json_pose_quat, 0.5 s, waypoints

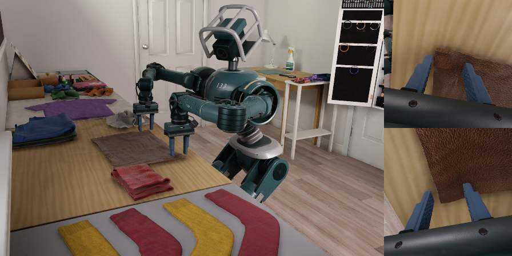R 350 -240 830, 3 0 -100, 100 0 3, 46. L 344 112 829, 3 2 -100, 100 1 3, 47. Base. Camera 904 1275 1337, -45 -84 -30, -88 47 1
{"right": {"position": [0.350, -0.240, 0.830], "rotation": [0.011, 0.709, 0.705, 0.009], "gripper": 0.046}, "left": {"position": [0.344, 0.112, 0.829], "rotation": [0.004, 0.704, 0.710, 0.019], "gripper": 0.047}, "base": [0.000, 0.000, 0.000]}

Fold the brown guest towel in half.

{"right": {"position": [0.351, -0.240, 0.815], "rotation": [0.011, 0.706, 0.708, 0.009]}, "left": {"position": [0.344, 0.112, 0.816], "rotation": [0.008, 0.707, 0.707, 0.022]}}
